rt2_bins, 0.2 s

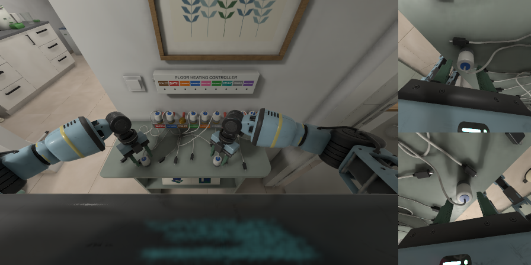R 404 -86 56, -18 18 -97, -71 -71 0, 56. L 402 255 53, -19 -19 -96, 73 -68 -1, 56. Base. Head 0 51. Camera 107 0 605, 63 0 -77, 0 -100 0

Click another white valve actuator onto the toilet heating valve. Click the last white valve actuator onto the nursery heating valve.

0 128 128 114 128 128 128 125 128 128 114 128 127 128 125 128 128 128 128 128
